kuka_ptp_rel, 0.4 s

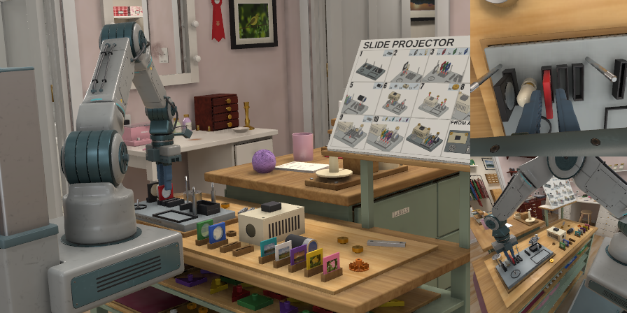R joints -37 48 -4 81 4 52 37, 558 339 93, -1 0 -100, -11 -99 0, 17. Torso joints 509. Base. Camera -792 -1128 505, 74 65 -17, 65 -75 -5

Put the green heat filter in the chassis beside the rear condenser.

PTP_REL {A1 -0.02, A2 -0.37, A3 -0.02, A4 -0.07, A5 -0.03, A6 0.43, A7 0.03}
GRIP(21.9)
